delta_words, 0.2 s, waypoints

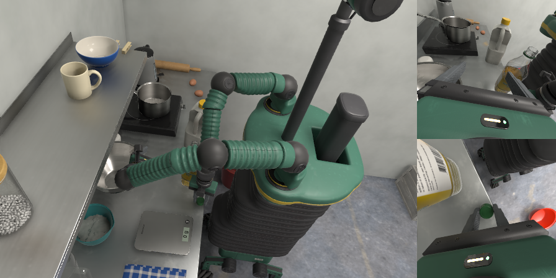R 99 1145 695, 0 100 0, 96 0 -29, 36. L -94 945 775, 31 48 82, 94 0 -35, 110. Base. Camera 2072, 9 73 68, 99 -12 0

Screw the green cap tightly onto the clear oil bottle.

R right 23 up 46 away 5 ccw 19 close 35 L right 1 B500500500
